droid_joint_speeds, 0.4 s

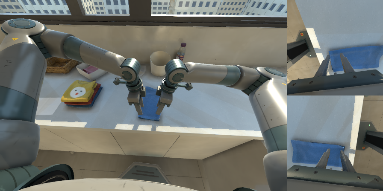R joints 85 29 -83 127 87 -89 13, 456 -46 61, 1 13 -99, -100 10 0, 43. L joints 106 29 -108 128 94 -66 6, 444 55 60, -1 -14 -99, 100 -3 -1, 43. Torso joints 668. Base. Head 6 48. Camera 135 8 522, 67 7 -74, 10 -99 0

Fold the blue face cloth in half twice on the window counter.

[-0.01, -0.02, -0.01, 0.04, -0.02, 0.00, 0.01, 0.67, -0.01, 0.01, 0.00, 0.00, -0.01, 0.00, -0.03, 0.66, 0.000, 0.000, 0.000, 0.000, 0.00, 0.00]
